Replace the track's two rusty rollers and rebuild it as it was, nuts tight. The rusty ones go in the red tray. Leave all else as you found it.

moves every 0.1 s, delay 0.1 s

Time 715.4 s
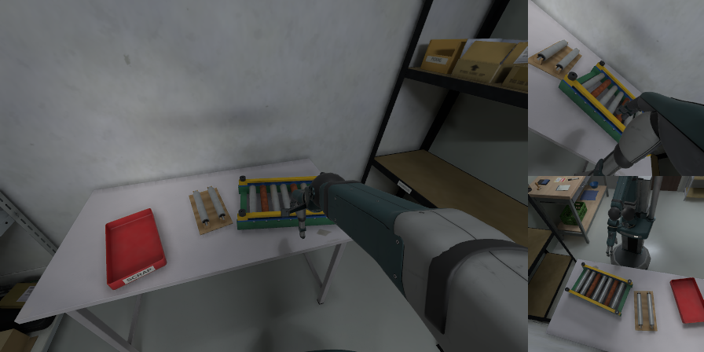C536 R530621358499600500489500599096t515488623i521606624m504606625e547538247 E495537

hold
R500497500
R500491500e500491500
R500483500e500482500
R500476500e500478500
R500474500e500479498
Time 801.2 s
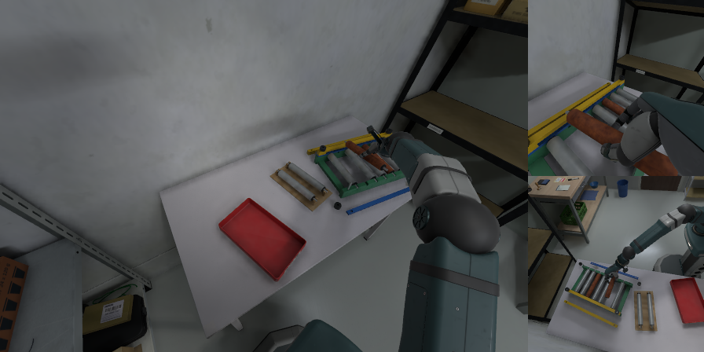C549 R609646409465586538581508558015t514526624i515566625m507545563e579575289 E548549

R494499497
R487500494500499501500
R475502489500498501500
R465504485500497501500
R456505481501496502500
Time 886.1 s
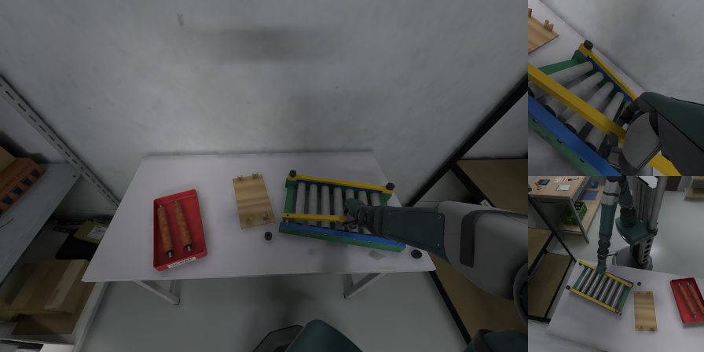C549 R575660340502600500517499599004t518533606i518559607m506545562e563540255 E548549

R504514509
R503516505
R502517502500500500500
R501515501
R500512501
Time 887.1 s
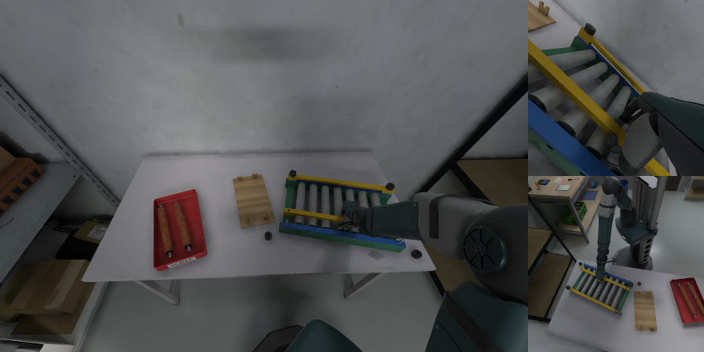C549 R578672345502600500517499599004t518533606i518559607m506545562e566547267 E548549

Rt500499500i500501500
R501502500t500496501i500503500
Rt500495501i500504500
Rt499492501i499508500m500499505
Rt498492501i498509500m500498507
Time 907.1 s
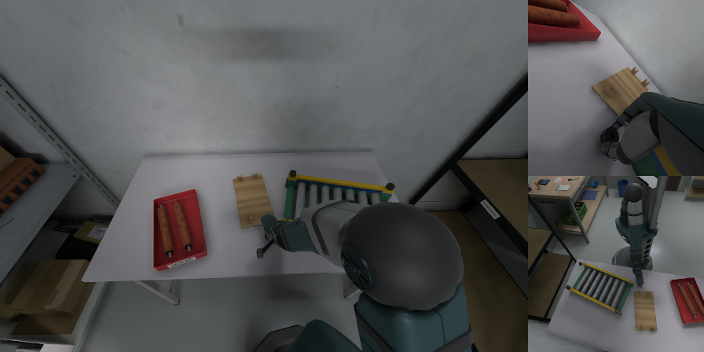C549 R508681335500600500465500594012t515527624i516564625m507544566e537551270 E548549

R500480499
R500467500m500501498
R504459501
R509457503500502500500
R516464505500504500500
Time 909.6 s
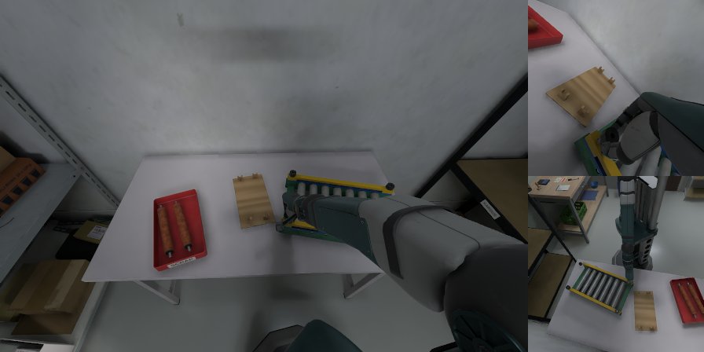C549 R525655341500600500478500598013t515527624i516564625m507545563e548540254 E548549

R500508500
R500507500
R500505500
R500504500t502515496i502486495
Rt501505499i501495499
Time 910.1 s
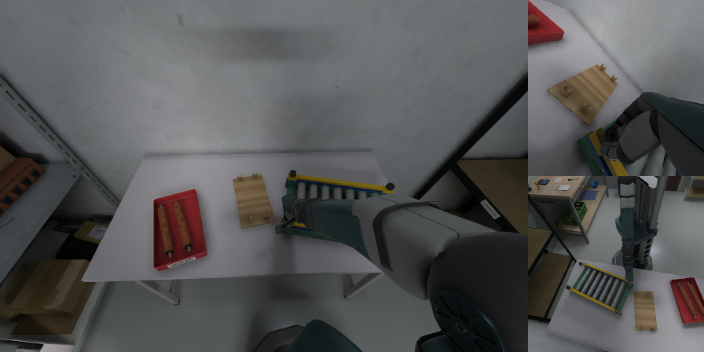C549 R525659341500600500478500598013t515527624i516564625m507545563e548541257 E548549

Rt500499500i500501500
Rt499497500i500503500
Rt499495500i500505500
Rt500491500i500510500m500499505
Rt500494500i500508500m500500506
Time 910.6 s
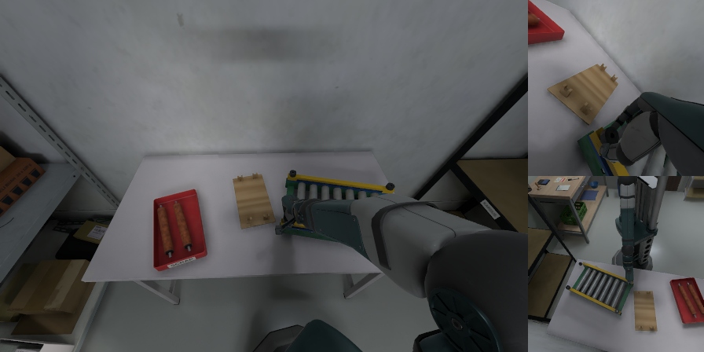C549 R525660341500600500478500598018t515524624i516568625m507545563e548541257 E548549

Rt500497500i500504500m500500506
Rm499500505
Rm499499505
hold
hold
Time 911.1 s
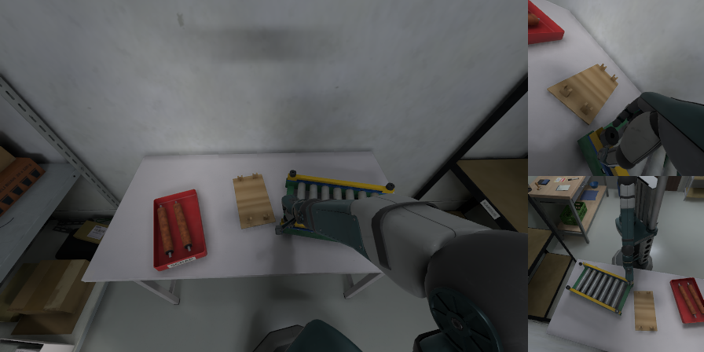C549 R525660341500600500478500598027t515518624i516575625m506544572e548541257 E548549

Rt500488500i500512500
Rt500487500i500514500
Rt500489500
hold
hold
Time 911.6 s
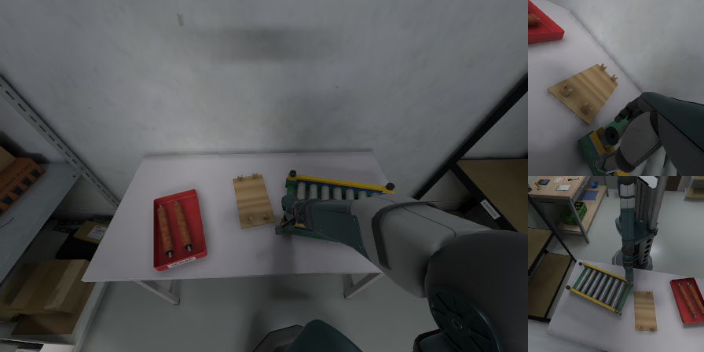C549 R525660341500600500478500598045t515506624i516588626m506544574e548541257 E548549

hold
R501500497
R501500493
R502500490
R501500489
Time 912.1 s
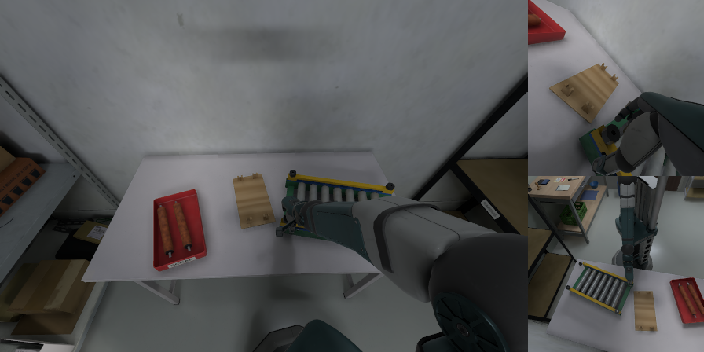C549 R525660339500600500478500598047t515504624i516589625m506544574e548541256 E548549

R505500489
R511500489500502500500
R514500488499503500500
R513500487i499498500
R508500485
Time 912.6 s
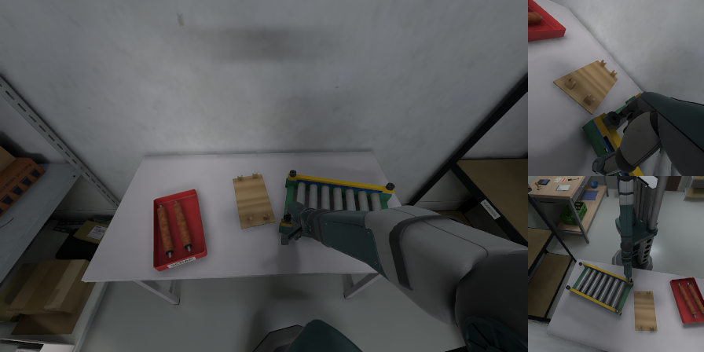C549 R529660334500600500481500598050t515504624i515593625m506544574e549539252 E548549

R503499484i500494501
R497500484500499500500
R491500485500497500500i502495501
R487500491500496500500i502497500
R484500498500496500500i502499500
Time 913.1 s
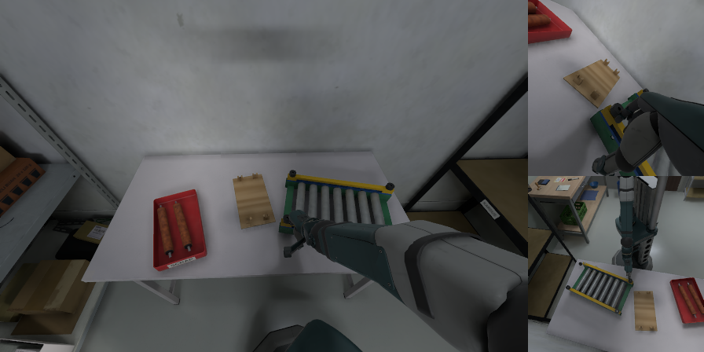C549 R529660326500600500479500598046t515504624i514587626m506544574e550537247 E548549

R485500505500496500500i501502500
R487500510i500504500
R492500514
R497500517i499508499
R504500516500502500500i498508499
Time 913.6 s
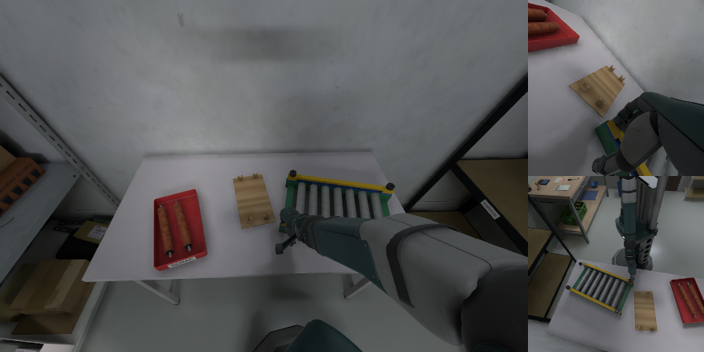C549 R523660330500600500474500597045t515504624i517585626m506544574e548538250 E548549

R509500513500503500500i498507499
R514500509500504500500i497504499
R516500502500504500500i498500499
R515499496500503500500i498498500
R513499491500503500500i499496500
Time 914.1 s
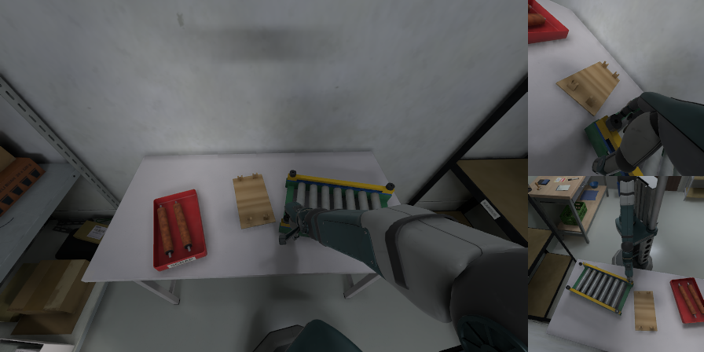C549 R528660334500600500479500598050t515504624i515595624m506544574e549539253 E548549

R510500487i499495501
R505500484500500500500i500494501
R498500484500498500500i501493501
R492500486500497500500i502494501
R487500492500496500500
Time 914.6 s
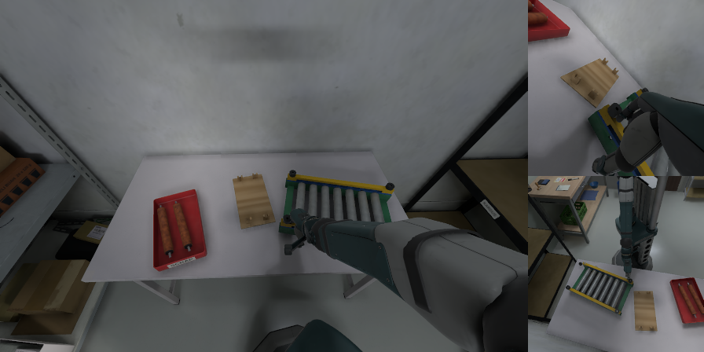C549 R530660327500600500480500598047t515504624i513589625m506544574e550537248 E548549

R484500498500496500500i502499501
R485500505500497500500i501501500
R488500510500498500500i501503500
R492500514i500506499
R497500517i500509499
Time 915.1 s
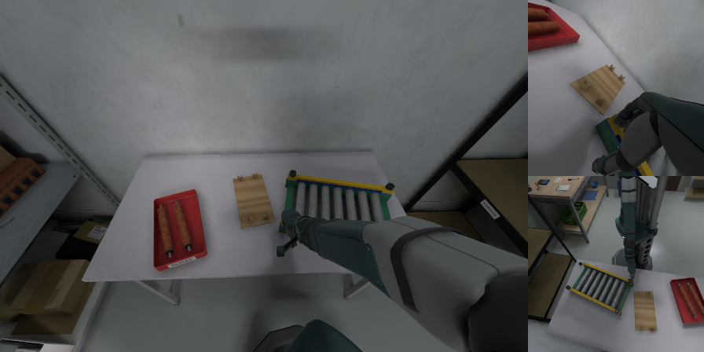C549 R524660328500600500474500597044t515504624i516583626m506544574e548538249 E548549

R503500516500502500500i498509499
R509499513500503500500i498507499
R514499509500504500500
R516500503500504500500i498501500
R515500496501503500500i498499500
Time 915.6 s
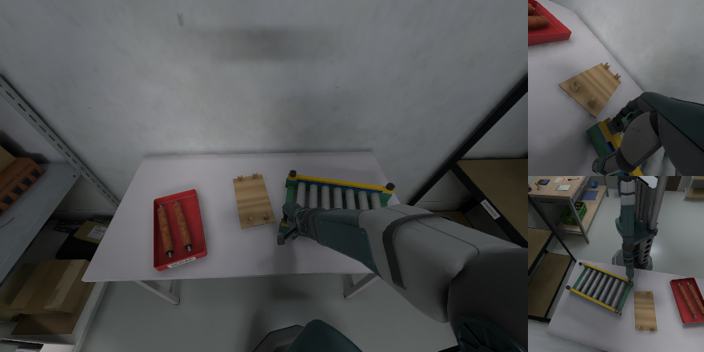C549 R526660334500600500478501598050t515504624i516594625m506544574e548539253 E548549

R514500490501503500500i499497501
R510500486i499495501
R504500485500500500500i500493501
R500500487i501493501
Ri502493501
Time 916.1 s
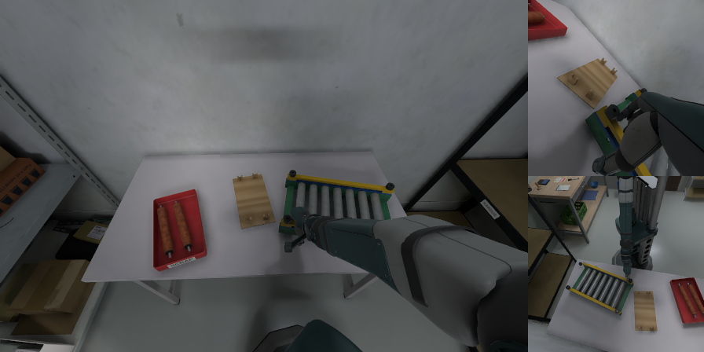C549 R531660329500600500481500598049t515504624i513592625m506544574e550538249 E548549

Ri502496500
Ri502498500
hold
Ri501502500
hold
Ri501503500
R499500500i501504500
Ri501505500
hold
Ri501505499
R498500500i501505499
R494500496500498500500i501506499
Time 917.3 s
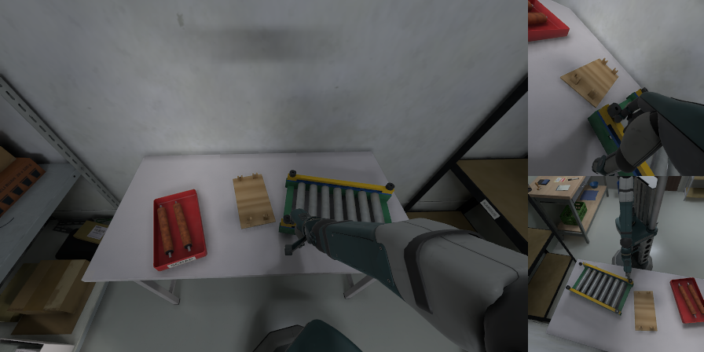C549 R531660328500600500481500598046t515504624i515587626m506544574e550537248 E548549

R489500492500497500500
R484500496500496500500i502506500
R483500502500496500500
R485500509500497500500i501506500
R488500513500498500500
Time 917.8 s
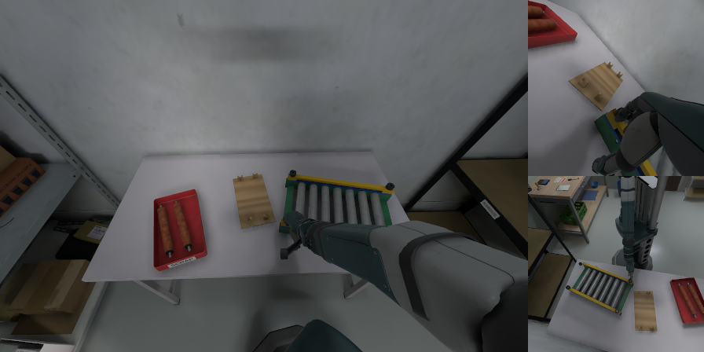C549 R526660326500600500476500597047t515504624i516587625m506544574e549537248 E548549

R494499516i499508499
R500500516500501500500
R506499514500502500500i498503499
R510500511500503500500i498501500
R514500504500503500500i498498500
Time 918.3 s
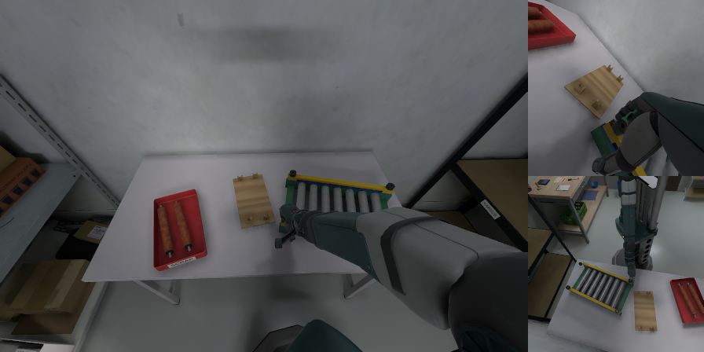C549 R524660333500600500476500597050t515504624i516594625m506544574e548539252 E548549

R515500499500503500500i499496501
R513500493500503500500i500494501
R511500489500502500500i500494501
Ri501493501
R502500496i501492501
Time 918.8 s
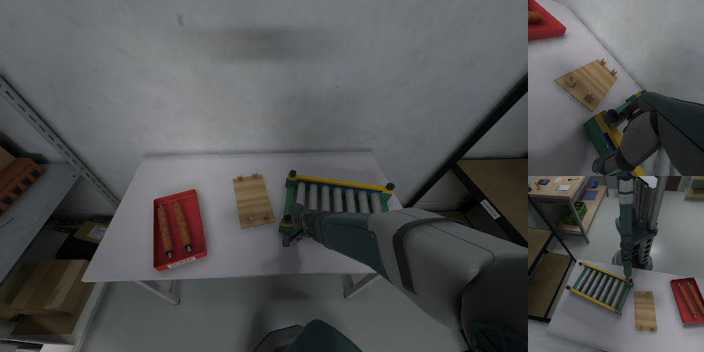C549 R530660332500600500481500598050t515504624i514594625m506544574e550538251 E548549

R500500499500500500500i502493500
hold
hold
hold
hold
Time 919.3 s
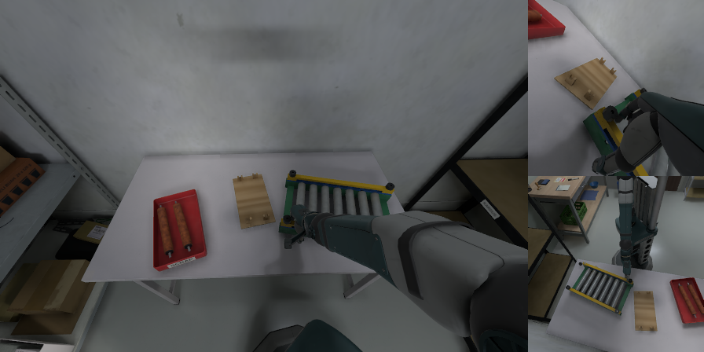C549 R531660332500600500482500598047t515504624i515587625m506544574e550538250 E548549

R498500493500499500500
R497500488i502499501
R497500490i502500501
R497500496500499500500
Ri501502500
